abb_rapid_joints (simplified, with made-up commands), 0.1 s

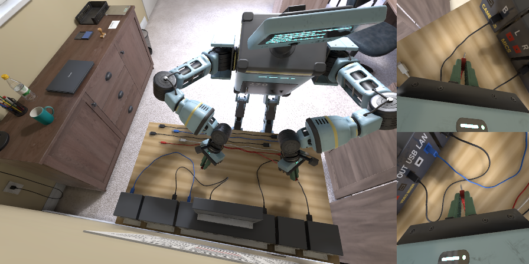R joints 133 43 -115 112 -114 83 -68, 550 -275 95, 37 -33 -87, -65 -76 1, 10. L joints 134 17 -115 101 -103 86 -50, 547 124 95, 35 36 -86, 72 -69 0, 10. Torso joints 380. Base. Camera 842 -183 932, -48 -15 -86, -16 98 -8
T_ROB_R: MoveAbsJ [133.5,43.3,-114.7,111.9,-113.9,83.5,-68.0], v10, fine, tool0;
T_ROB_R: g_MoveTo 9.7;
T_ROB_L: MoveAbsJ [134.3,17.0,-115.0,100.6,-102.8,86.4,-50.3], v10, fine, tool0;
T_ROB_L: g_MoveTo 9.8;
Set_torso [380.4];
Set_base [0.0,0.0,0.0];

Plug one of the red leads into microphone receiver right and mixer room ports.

T_ROB_R: MoveAbsJ [132.3,38.9,-113.1,107.9,-114.2,79.7,-74.4], v300, fine, tool0;
T_ROB_R: g_MoveTo 0.0;
T_ROB_L: MoveAbsJ [133.7,16.4,-114.5,97.0,-105.0,81.9,-60.8], v200, fine, tool0;
T_ROB_L: g_MoveTo 0.0;
Set_base [-0.2,0.0,0.0];
